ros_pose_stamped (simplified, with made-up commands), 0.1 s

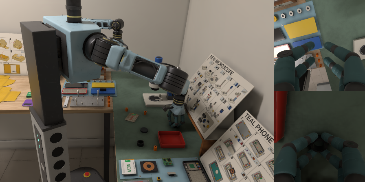R 471 -300 817, 0 0 -100, 25 97 0, 5, tips 19 -10 130, 19 11 130, -19 9 129, -19 -12 130. L 434 240 1028, 0 0 -100, 71 -71 0, 18, tips 18 17 131, 19 -17 131, -19 -17 131, -19 17 131. Base. Camera -352 -959 1530, 56 69 -46, 79 -60 7
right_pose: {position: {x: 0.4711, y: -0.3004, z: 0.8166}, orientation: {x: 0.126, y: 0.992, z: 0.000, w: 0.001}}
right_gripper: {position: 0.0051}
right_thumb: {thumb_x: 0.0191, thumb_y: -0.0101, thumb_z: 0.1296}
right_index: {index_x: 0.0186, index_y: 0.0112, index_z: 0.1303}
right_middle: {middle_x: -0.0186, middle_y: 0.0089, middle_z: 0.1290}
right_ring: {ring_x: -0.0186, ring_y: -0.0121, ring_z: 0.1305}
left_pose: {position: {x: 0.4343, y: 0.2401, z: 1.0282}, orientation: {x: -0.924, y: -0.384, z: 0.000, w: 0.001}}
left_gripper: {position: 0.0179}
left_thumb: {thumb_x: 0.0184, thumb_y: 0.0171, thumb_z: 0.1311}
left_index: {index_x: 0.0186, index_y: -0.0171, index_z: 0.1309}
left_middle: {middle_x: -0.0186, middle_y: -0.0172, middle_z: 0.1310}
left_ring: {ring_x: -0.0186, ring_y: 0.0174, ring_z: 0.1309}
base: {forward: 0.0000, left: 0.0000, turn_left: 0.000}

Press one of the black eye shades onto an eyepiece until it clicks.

right_pose: {position: {x: 0.4705, y: -0.2997, z: 0.8340}, orientation: {x: 0.124, y: 0.992, z: 0.000, w: 0.002}}
right_gripper: {position: 0.0000}
right_thumb: {thumb_x: 0.0187, thumb_y: -0.0067, thumb_z: 0.1283}
right_index: {index_x: 0.0186, index_y: 0.0007, index_z: 0.1259}
right_middle: {middle_x: -0.0186, middle_y: 0.0030, middle_z: 0.1265}
right_ring: {ring_x: -0.0186, ring_y: -0.0023, ring_z: 0.1265}
left_pose: {position: {x: 0.4344, y: 0.2401, z: 1.0282}, orientation: {x: -0.924, y: -0.384, z: -0.001, w: 0.001}}
left_index: {index_x: 0.0186, index_y: -0.0176, index_z: 0.1310}
left_middle: {middle_x: -0.0186, middle_y: -0.0175, middle_z: 0.1311}
